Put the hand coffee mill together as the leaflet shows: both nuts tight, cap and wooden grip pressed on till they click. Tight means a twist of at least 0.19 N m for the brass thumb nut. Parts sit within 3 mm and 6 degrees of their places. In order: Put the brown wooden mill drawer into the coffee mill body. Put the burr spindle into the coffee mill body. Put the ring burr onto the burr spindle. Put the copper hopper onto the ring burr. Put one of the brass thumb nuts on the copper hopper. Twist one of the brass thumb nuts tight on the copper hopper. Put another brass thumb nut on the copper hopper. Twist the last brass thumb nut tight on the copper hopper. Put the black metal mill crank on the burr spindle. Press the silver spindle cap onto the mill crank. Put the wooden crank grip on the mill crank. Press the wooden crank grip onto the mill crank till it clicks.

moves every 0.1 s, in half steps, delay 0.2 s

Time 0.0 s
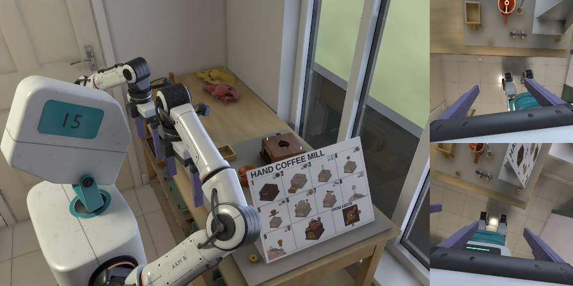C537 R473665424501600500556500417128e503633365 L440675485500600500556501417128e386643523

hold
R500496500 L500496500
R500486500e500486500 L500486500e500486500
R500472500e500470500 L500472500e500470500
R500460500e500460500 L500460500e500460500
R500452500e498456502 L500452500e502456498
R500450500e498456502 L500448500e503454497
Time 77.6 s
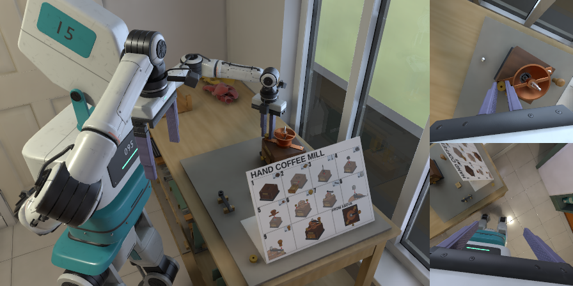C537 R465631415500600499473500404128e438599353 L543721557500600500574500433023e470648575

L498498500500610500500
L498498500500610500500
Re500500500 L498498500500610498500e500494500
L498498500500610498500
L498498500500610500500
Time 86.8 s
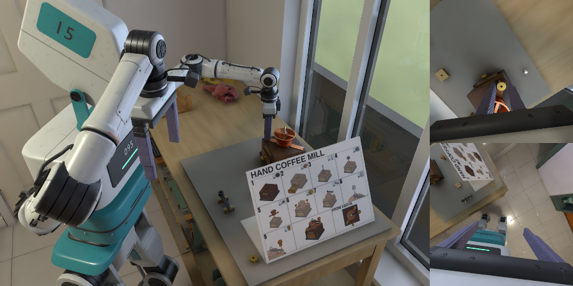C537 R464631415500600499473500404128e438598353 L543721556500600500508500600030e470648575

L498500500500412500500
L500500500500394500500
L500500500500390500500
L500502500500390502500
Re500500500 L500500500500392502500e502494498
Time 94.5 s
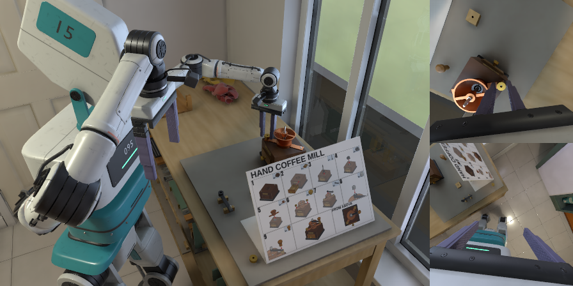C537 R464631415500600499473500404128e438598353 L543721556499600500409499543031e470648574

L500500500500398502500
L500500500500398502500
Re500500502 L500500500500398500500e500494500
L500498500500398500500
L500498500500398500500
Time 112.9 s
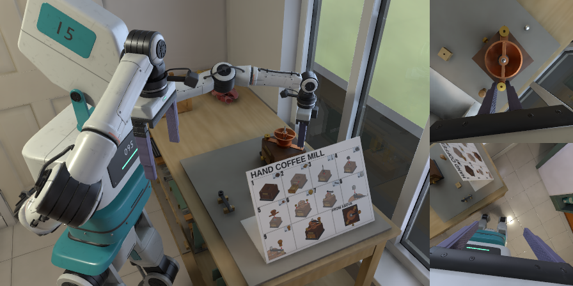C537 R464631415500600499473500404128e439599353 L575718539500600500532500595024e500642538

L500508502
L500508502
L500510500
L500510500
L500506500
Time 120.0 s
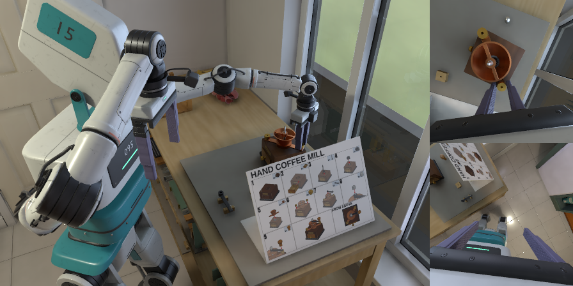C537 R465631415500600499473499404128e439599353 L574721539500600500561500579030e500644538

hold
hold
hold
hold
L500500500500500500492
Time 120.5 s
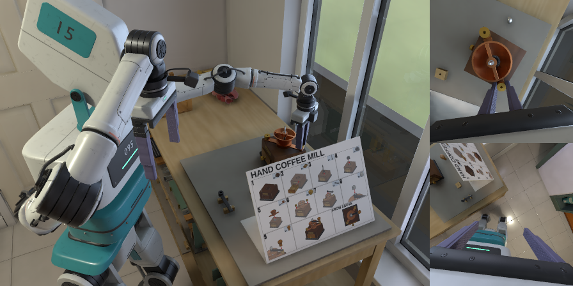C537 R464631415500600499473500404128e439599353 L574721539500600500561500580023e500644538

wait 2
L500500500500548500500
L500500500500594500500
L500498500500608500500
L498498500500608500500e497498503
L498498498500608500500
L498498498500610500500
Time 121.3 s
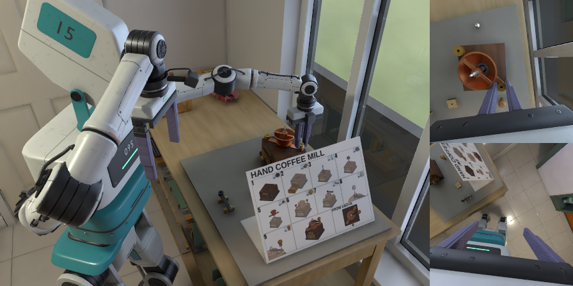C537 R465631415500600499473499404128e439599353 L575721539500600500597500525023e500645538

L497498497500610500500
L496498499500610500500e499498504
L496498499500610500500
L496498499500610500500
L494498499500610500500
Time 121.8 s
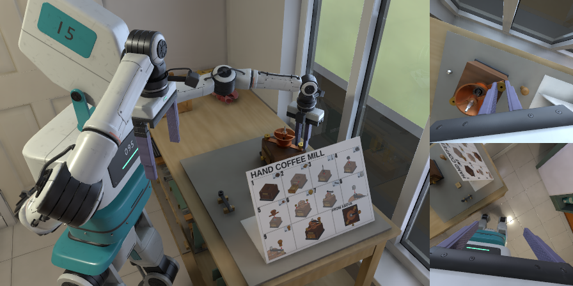C537 R465631415500600499473499404128e439599353 L575721539500600500563500422022e500645539

L494498501500608500500e501496504
L494498501500608502500
L494498501502610502500
L493498503502610500500
L493498503502610500500
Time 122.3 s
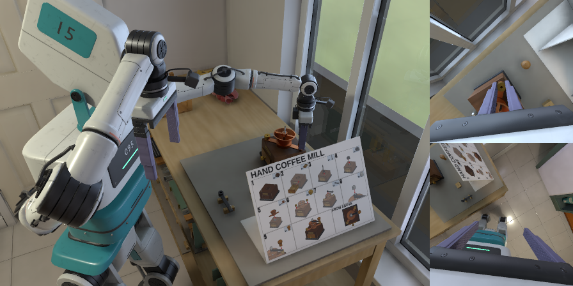C537 R465631414500600499473500404128e439599353 L575721539501600500474500403022e500646540

L495498503502608500500e500496498
L495498503502608500500
L495498505502610500500
L497498505502610500500
L497498505502608500500
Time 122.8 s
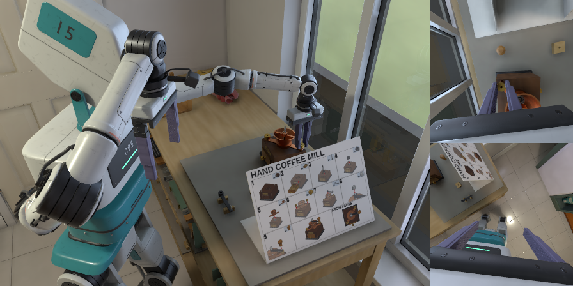C537 R465631415500600499473500404128e439599353 L575721538500600499401500485022e500646540

L497498505502608498500e499498506
L499498506502610498500
L499498504500610498500
L499498504500608498500
L499498504500600498514e500494502
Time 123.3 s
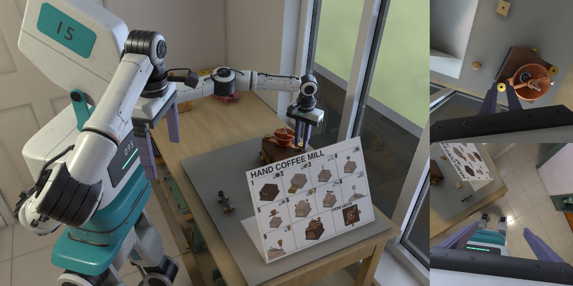C537 R465631414500600499473500404128e439599353 L575721539500600500429500571022e500647540

L499498504500562500508
L500498502500522500500
hold
hold
hold
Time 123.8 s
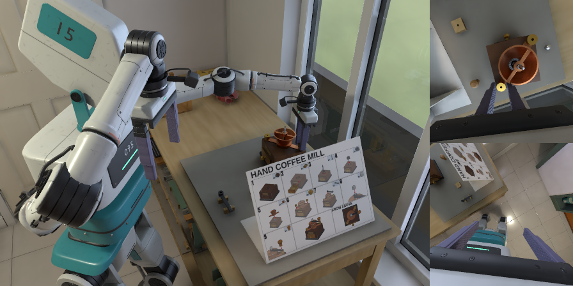C537 R464631415500600499473500404128e439599354 L574721539500600500481500598030e500647540

L500500500500492500500
L500500500500454500500
L500500500500412500500
L500500500500394500500
L497500497500390502500
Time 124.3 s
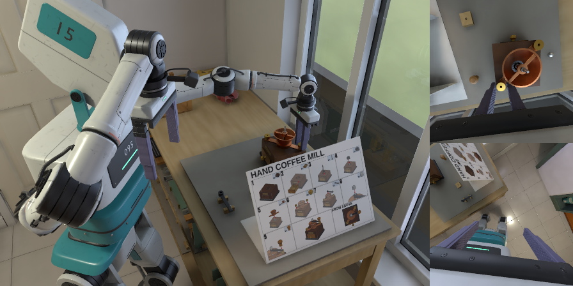C537 R465631415500600499473499404128e439599354 L575720539501600500449501586030e499647540

L491500494500390502500e502494500
L493500494500390502500e498490502
L500500500500390500500
L497502495500390502500
L494500491500390502500
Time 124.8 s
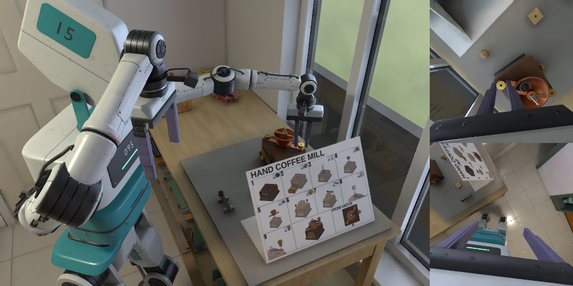C537 R465631415500600499473499404128e439599353 L575720540501600500400501499029e500646540

L495500485498388500500
L501500496502388498500
L502500502500388500500e498490498
L500502500500390500500
L502498500500390500500
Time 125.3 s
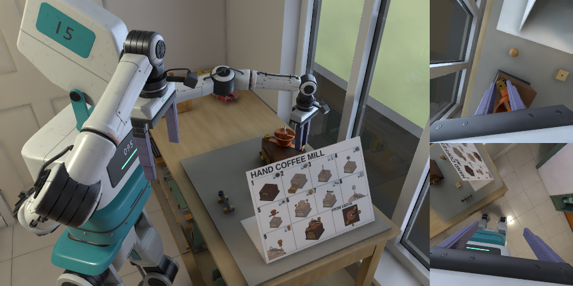C537 R464631414500600499473500404128e439599353 L574721539500600500442500419030e499646540

L500500500498390500500
L500500500500390500500
L500500500500390502500
L500500500498390502500e499494494
L497502497498390502500
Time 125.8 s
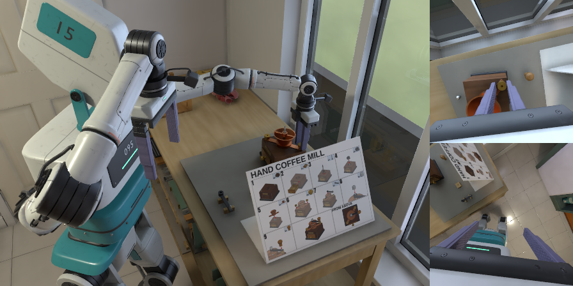C537 R464631415500600499473499404128e439599353 L575720539500600501541500409031e499645540

L491500492500390502500
L495500495502390500500
L500500500500390500500
L497502497498390502500e498494500
L493500494500390502500
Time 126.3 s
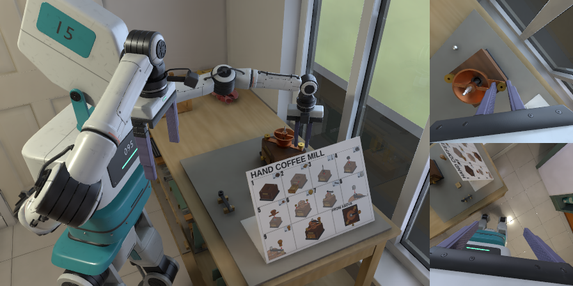C537 R465631415500600499473499404128e439599353 L575720540501600501600500490029e500645539

L496500491500390500500
L502498500500398498500
L502500502500436500500
L500500500500478500500
L500500498
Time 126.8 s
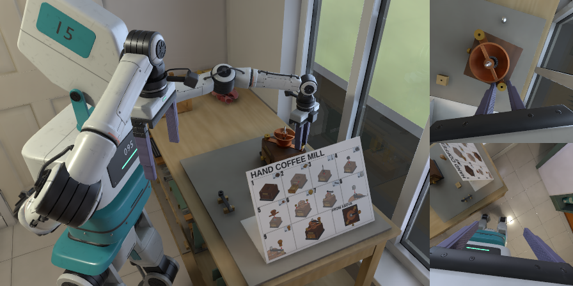C537 R464631415500600499473500404128e439599353 L574721539500600500564500577030e500644539

L500500500500500500485
hold
hold
hold
hold
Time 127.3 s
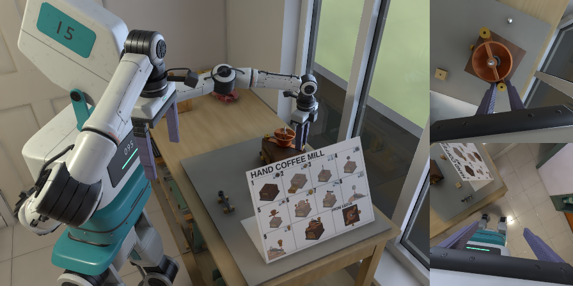C537 R465631415500600499473500404128e439599353 L574721539500600500561500579024e500644539

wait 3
L500500500500546500500
L500500500500594500500e500500498
L500500498500608500500
L500500498500608500500
L498500498500610500500
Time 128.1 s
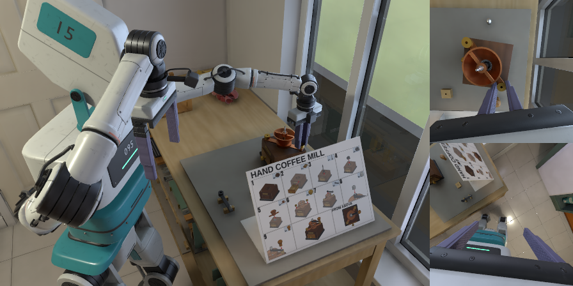C537 R465631415500600499473500404128e439599353 L575721539500600500593500535024e500645538

L498500498498610500500e495498505
L497500497498610500500
L497500497500610500500
L496498499500610500500
L494498499500610502500e498500500
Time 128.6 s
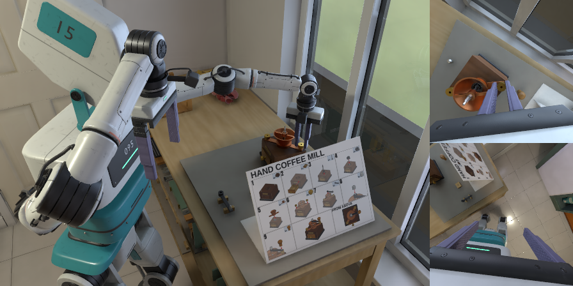C537 R465631415500600499473499404128e439599353 L575721539501600500577500437024e500645539

L494498499500608502500
L498498502502608500500
L498498502502610500500
L498498502502610500500e498496500
Re500502500 L498498502500608500500
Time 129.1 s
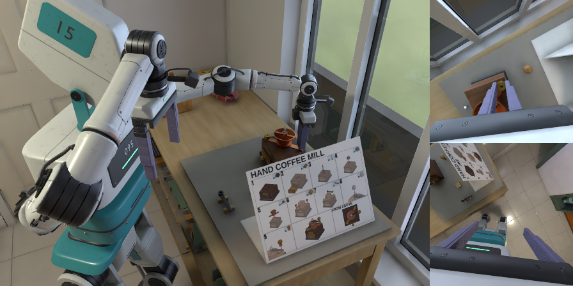C537 R465631415500600499473499404128e439599353 L575721539500600500484500401023e500646539

L498498502500608500500
L498498502500610498500e496496507
L498498502500610498500
L498498502502610498500
L498498502502610500500
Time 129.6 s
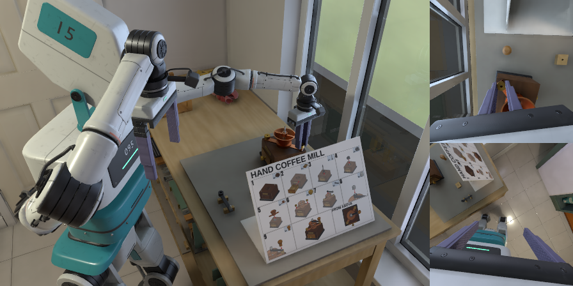C537 R465631415500600499473499404128e439599353 L575721539500600499407500464023e500646540

L498498502500608500500
L498498502500608500500
L498498502500610500500e498496500
L498498502500610500500
L498498502500608500500
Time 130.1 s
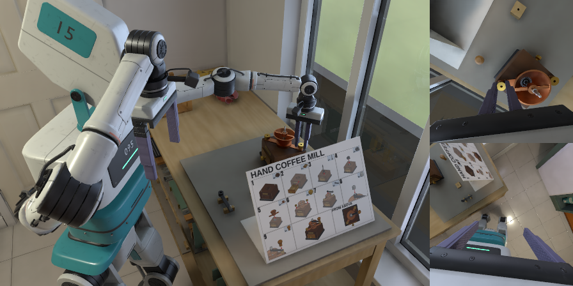C537 R465631415500600499473499404128e439599353 L575721539500600500416500554023e500647540

L498498502500602498514
L498498502500564498508
hold
hold
hold
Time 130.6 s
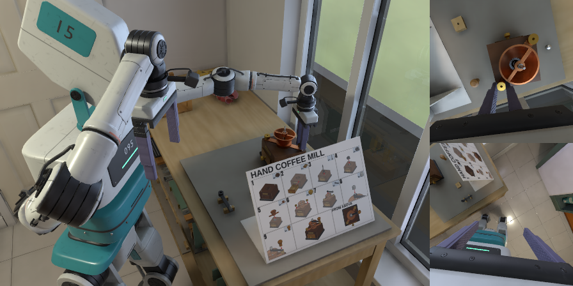C537 R465631415500600499473500404128e439598353 L575721539500600500481500598023e499647540

hold
L500500500500492502500
L500500500500454502500
L500500500500412500500e498492498
L500500502500394500500
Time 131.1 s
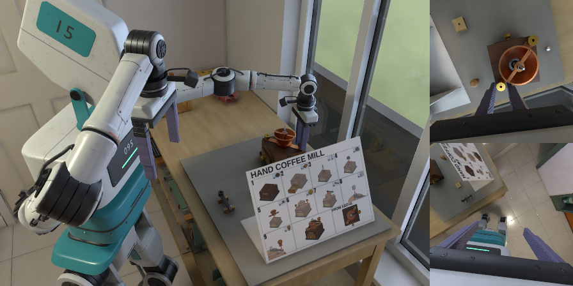C537 R465631415500600499473500404128e439598353 L574720539500600500474500597031e499647540

L497500497500390502500
L491500492500390502500
L493500492500390500500
L500498500500390500500e498496502
L497502497500390502500
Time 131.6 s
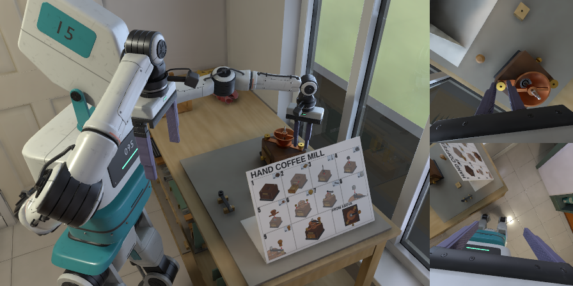C537 R464631414500600499473500404128e439599353 L575720539501600500402501520029e499647540

L493500492500390502500
L495500487498388500500e502494502
L500500500500388500500e500488498
L501500504500390500500
L502500500500390500500
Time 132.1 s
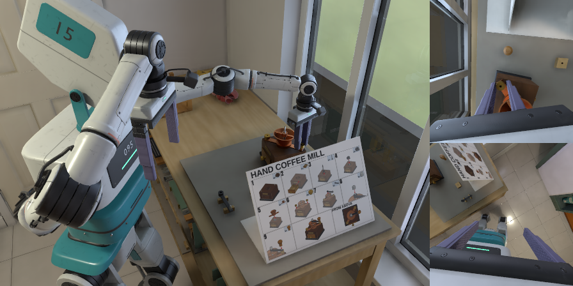C537 R464631414500600499473500404128e439599353 L574721539500600500426500432031e499646540

L500500500500390500500
L500500500500390500500
L500500500498390500500
L498500500498392502500
L500500500500392502500e500496492
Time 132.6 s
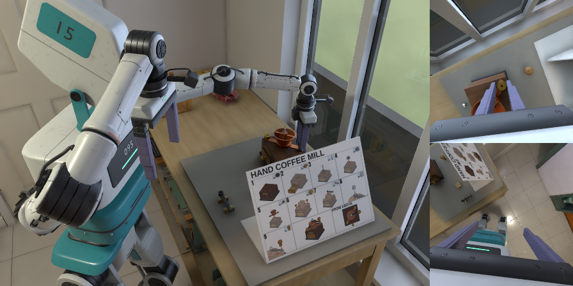C537 R464631415500600499473500404128e439599353 L575721539500600501522500402031e499645540

L497500497500390502500
L491500492500390502500
L495500495500390500500
L498500498500390500500e500494500
L497502497500390502500
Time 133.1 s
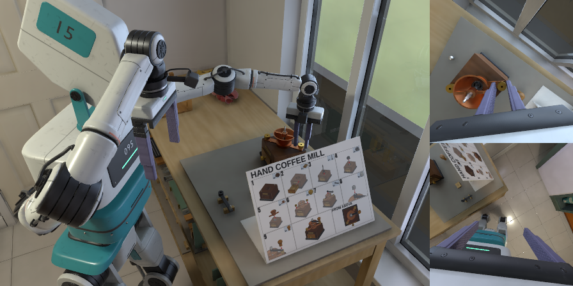C537 R464631414500600499473500404128e439599353 L575720539500600500598500480029e500645539

L493500492498390502500
L495500485498390500500e497490503
L500500498502396498500
L502500500500434500500
hold
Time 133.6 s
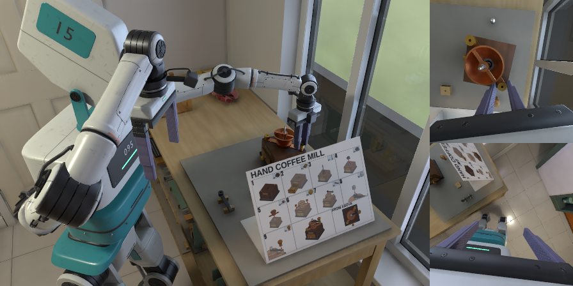C537 R464631414500600499473500404128e439599353 L574720539499600500575500566031e500644538

hold
L500500500500500498485
hold
hold
hold
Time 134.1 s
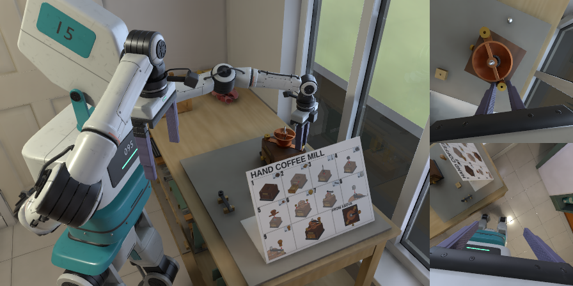C537 R464631414500600499473500404128e439599353 L574721539500600500561500579031e500644539

hold
hold
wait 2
L500498500500546500500
L500498500500594500500
L500498498500608500500
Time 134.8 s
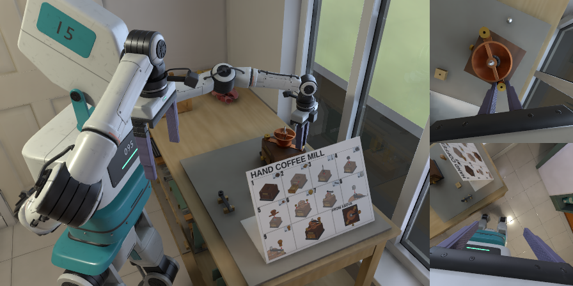C537 R464631415500600499473500404128e439599353 L574721539500600500564500576024e500644539

L500498498500608500500e501502496
L498498498500610500500
L498498498500610500500
L497498497500610500500e500496502
L497498497500610500500
